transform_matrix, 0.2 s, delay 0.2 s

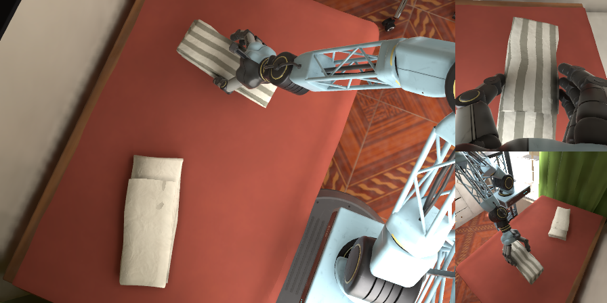R 573 -390 112, 61 -17 -78, -17 -98 8, 107, tips 0 -63 177, 30 60 179, 0 68 178, -30 66 178. Camera 396 57 1389, 7 -16 -98, -92 -38 0
matrix: 0.776 -0.171 0.607 0.573 -0.081 -0.982 -0.173 -0.390 0.626 0.085 -0.776 0.112; gripper: 0.107; thumb: 0.000 -0.063 0.177; index: 0.030 0.060 0.179; middle: 0.000 0.068 0.178; ring: -0.030 0.066 0.178

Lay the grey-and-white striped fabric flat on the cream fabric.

matrix: 0.742 -0.387 0.548 0.595 -0.248 -0.917 -0.312 -0.297 0.623 0.095 -0.776 0.132; gripper: 0.089; thumb: 0.000 -0.053 0.177; index: 0.030 0.059 0.179; middle: 0.000 0.058 0.179; ring: -0.030 0.062 0.178
